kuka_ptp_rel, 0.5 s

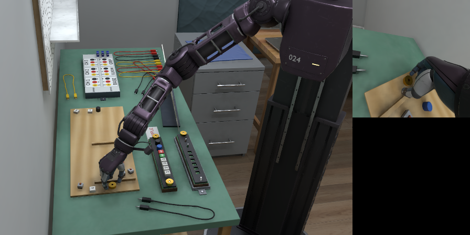R joints 24 45 -43 57 38 -27 31, 506 -402 24, 0 0 -100, 97 -25 0, 23, tips 13 15 104, 12 64 105, 5 37 62, -8 34 55, -18 33 50. Torso joints 781. Base. Camera 1223 226 896, -73 -42 -54, -54 84 7

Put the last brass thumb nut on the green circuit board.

PTP_REL {A1 0.12, A2 -0.15, A3 -0.06, A4 -0.27, A5 0.07, A6 0.08, A7 -0.14}
GRIP(15.7)
SET_thumb({thumb_x -0.1, thumb_y 4.9, thumb_z 0.0})
SET_index({index_x -0.4, index_y -5.1, index_z -0.1})
